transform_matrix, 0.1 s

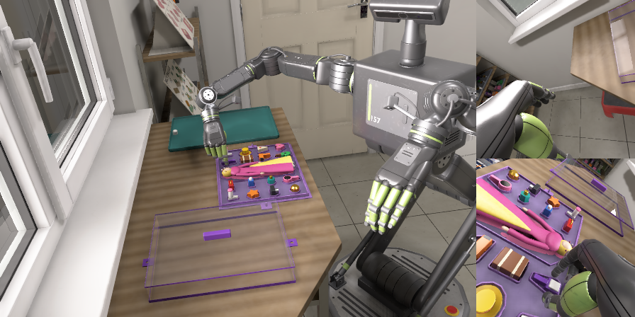R 395 -438 30, -11 6 -99, 50 86 0, 14, tips 15 27 125, 15 68 126, 6 44 73, -10 40 65, -22 40 58. L 454 287 242, 0 0 -100, -100 0 0, 96, tips 15 12 123, 21 -106 124, 4 -106 125, -13 -107 122, -28 -104 102. Base. Camera 1033 702 762, -45 -75 -49, -82 56 -11
right matrix: -0.856 0.505 -0.112 0.395 0.501 0.863 0.065 -0.438 0.129 0.000 -0.992 0.030; gripper: 0.014; thumb: 0.015 0.027 0.125; index: 0.015 0.068 0.126; middle: 0.006 0.044 0.073; ring: -0.010 0.040 0.065; little: -0.022 0.040 0.058
left matrix: -0.001 -1.000 -0.003 0.454 -1.000 0.001 0.001 0.287 -0.001 0.003 -1.000 0.242; gripper: 0.096; thumb: 0.015 0.012 0.123; index: 0.021 -0.106 0.124; middle: 0.004 -0.106 0.125; ring: -0.013 -0.107 0.122; little: -0.028 -0.104 0.102
base: 0.000 0.000 0.000

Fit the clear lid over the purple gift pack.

right matrix: -0.856 0.505 -0.111 0.393 0.501 0.863 0.065 -0.438 0.129 0.000 -0.992 0.052; index: 0.015 0.067 0.126; middle: 0.006 0.044 0.074; ring: -0.010 0.041 0.066; little: -0.021 0.040 0.059
